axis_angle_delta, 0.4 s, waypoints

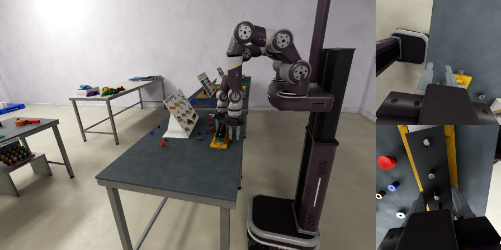R 421 14 60, 0 0 -100, -100 0 0, 54. L 322 261 121, 0 0 -100, 100 0 0, 25. Base. Camera 244 1209 569, 31 -88 -36, -95 -30 -7

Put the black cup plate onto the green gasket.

right position: 0.0 0.0 -0.6; rotation: 0.87 0.32 0.38 0.3; gripper: 4.4
left position: 0.0 -0.1 0.0; rotation: 0.14 -0.56 -0.82 0.5
base: 0.0 0.0 0.0
